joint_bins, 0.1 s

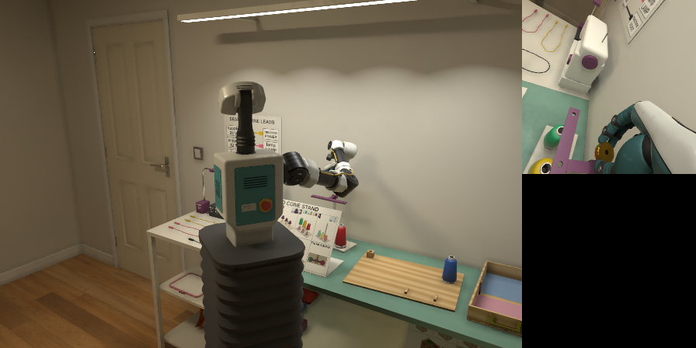R joints 33 61 69 70 -81 -28, 469 -618 305, -2 1 -100, 98 18 -2, 20, tips 14 23 125, 24 56 126, 7 59 126, -10 43 56, -22 42 51. Torso joints 451. Base. Camera -1302 430 912, 90 -34 -26, -36 -93 -2

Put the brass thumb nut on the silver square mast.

129 129 122 130 130 121 12 129 129 128 128 128 128 128 128 128 128 128 128 128 128 128 128 128 128 128
